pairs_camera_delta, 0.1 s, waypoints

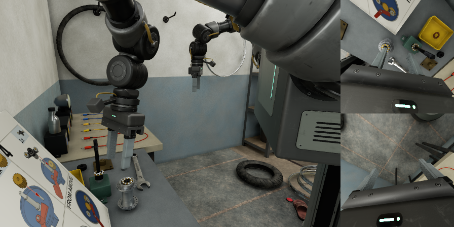R 144 -139 1045, -1 97 26, -29 25 -92, 110. L -129 111 466, -14 98 12, -74 -19 65, 54. Camera 1146, 1 -97 -26

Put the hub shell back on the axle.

R: position x=+0 y=+0 z=-1 rotation rx=+0.1 ry=+0.5 rz=+0.1 | L: position x=+25 y=+21 z=-17 rotation rx=+8.5 ry=-15.2 rz=-10.9
